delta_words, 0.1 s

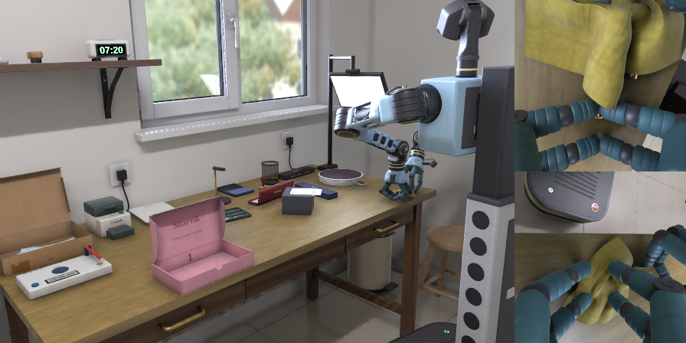R 620 559 1853, -32 82 -47, -60 -56 -57, 16, tips 19 -16 131, 19 16 131, -19 16 131, -19 -17 131. L 539 590 1777, 1 100 2, 81 0 -59, 0, tips 19 7 108, 19 -9 108, -19 -6 108, -19 6 108. Base. Camera 584, -1 25 97, 100 3 0

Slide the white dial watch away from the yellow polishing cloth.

R down 5 near 1 tipaway 0 close 1t500500500i500500500m500500500r500496501 L left 1 tipaway 0 close 1t500499500i500503498m500502499r500497498 B500500500
